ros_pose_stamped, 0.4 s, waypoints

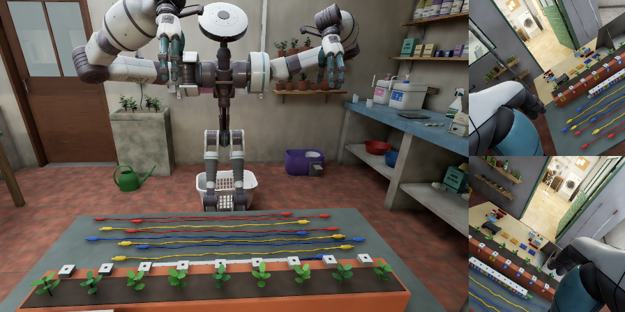R 681 -154 554, 0 0 -100, 100 0 0, 119, tips 21 -14 152, 30 130 154, 6 130 155. L 523 388 514, 0 0 -100, -100 0 0, 119, tips 21 14 152, 30 -130 154, 6 -130 154. Base. Camera 1457 -15 602, -92 5 -39, 5 100 0
right_pose: {position: {x: 0.6805, y: -0.1537, z: 0.5537}, orientation: {x: -0.707, y: -0.707, z: 0.000, w: 0.000}}
right_gripper: {position: 0.1190}
right_thumb: {thumb_x: 0.0213, thumb_y: -0.0136, thumb_z: 0.1519}
right_index: {index_x: 0.0300, index_y: 0.1296, index_z: 0.1536}
right_middle: {middle_x: 0.0057, middle_y: 0.1303, middle_z: 0.1545}
left_pose: {position: {x: 0.5227, y: 0.3883, z: 0.5143}, orientation: {x: 0.707, y: -0.707, z: -0.001, w: 0.001}}
left_gripper: {position: 0.1190}
left_thumb: {thumb_x: 0.0214, thumb_y: 0.0135, thumb_z: 0.1519}
left_index: {index_x: 0.0299, index_y: -0.1296, index_z: 0.1536}
left_middle: {middle_x: 0.0058, middle_y: -0.1301, middle_z: 0.1545}
base: {forward: 0.0000, left: 0.0000, turn_left: 0.000}

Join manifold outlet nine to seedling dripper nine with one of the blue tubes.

right_pose: {position: {x: 0.6811, y: -0.1547, z: 0.5531}, orientation: {x: -0.707, y: -0.707, z: 0.000, w: 0.000}}
left_pose: {position: {x: 0.5230, y: 0.3877, z: 0.5150}, orientation: {x: 0.707, y: -0.707, z: 0.000, w: 0.000}}
left_gripper: {position: 0.0857}
left_index: {index_x: 0.0226, index_y: -0.1296, index_z: 0.1526}
left_middle: {middle_x: 0.0087, middle_y: -0.0539, middle_z: 0.0955}
base: {forward: 0.0001, left: -0.0002, turn_left: 0.000}
